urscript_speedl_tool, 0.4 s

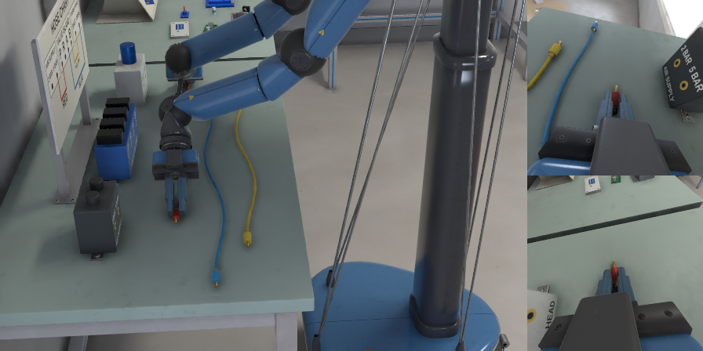R -234 896 2016, -2 59 81, 100 0 3, 13. L -203 896 1358, 3 59 -81, -100 0 -4, 14. Base. Camera 914, -1 52 86, 100 2 0

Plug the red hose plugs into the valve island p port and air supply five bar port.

speedl(in_tool([0.019, -0.023, -0.101, 0.08, 0.03, -0.06]), a=5) # right
rq_move(255) # right
speedl(in_tool([0.050, 0.026, -0.033, -0.08, 0.01, 0.04]), a=5) # left
rq_move(255) # left
set_base([0.000, 0.000, 0.000])
